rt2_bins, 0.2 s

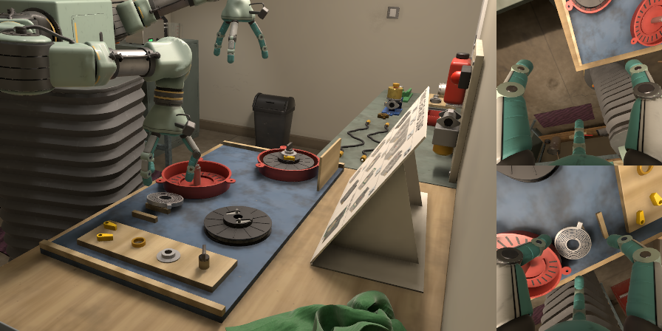R 426 -311 87, -5 -17 -98, -94 -33 11, 94, tips 0 -55 147, 47 28 147, -48 28 147. L 490 107 290, 0 0 -100, 0 -100 0, 142, tips 0 82 147, 71 -41 147, -71 -41 147. Base. Camera 767 -1119 452, -18 91 -37, 98 20 3

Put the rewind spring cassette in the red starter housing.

0 127 127 125 127 129 132 85 128 128 128 128 128 128 128 128 128 128 128 128 128 128 128 0 128 128 128 128 128 128 128 128 128 128 128 128
